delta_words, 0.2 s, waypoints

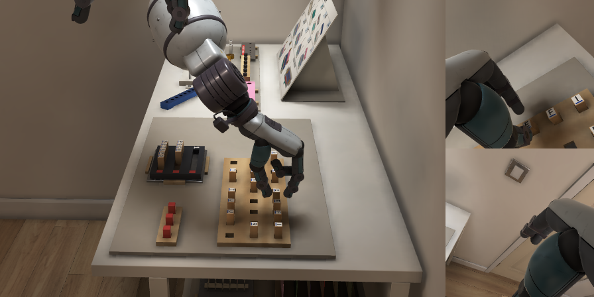R -132 245 900, 0 100 0, 98 0 -21, 119, tips 21 -14 152, 30 130 154, 6 130 155. L 109 690 1179, 1 100 1, -100 1 0, 10, tips 21 -37 153, 24 -79 155, 8 -55 93. Camera 768, 0 45 89, 100 1 0

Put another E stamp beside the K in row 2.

R left 1 down 1i500500500m500500500 L left 1 down 1 away 1 tipaway 0 close 1t500500500i500500500m500500500
